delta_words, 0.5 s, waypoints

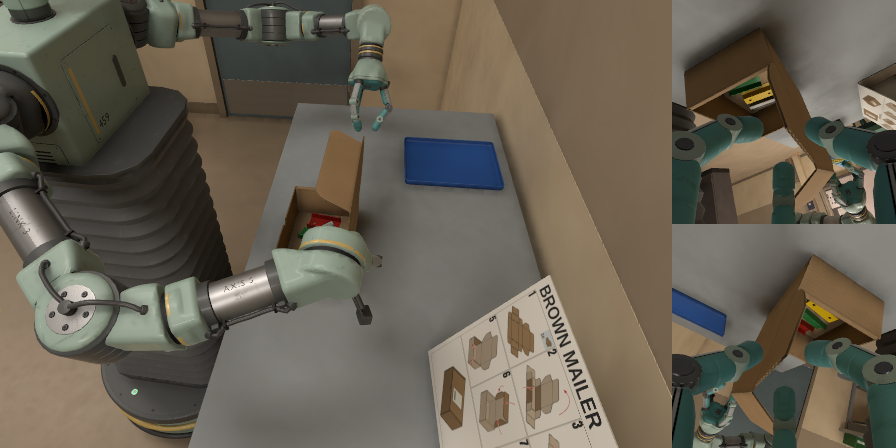R 16 568 475, 9 74 66, -99 0 13, 37, tips 0 -26 147, 23 13 147, -23 14 147. L 69 569 893, -9 75 -66, 99 3 -10, 37, tips 0 26 147, 23 -13 147, -22 -13 147. Base. Camera 802, 0 72 70, 100 0 0

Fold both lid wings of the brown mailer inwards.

R left 1 down 42 away 36 tipaway 0 open 1i500500500m500500500 L left 4 down 41 near 30 tipnear 1 cw 3 tipright 2 open 1t500500500i500500500m500500500 B500500500
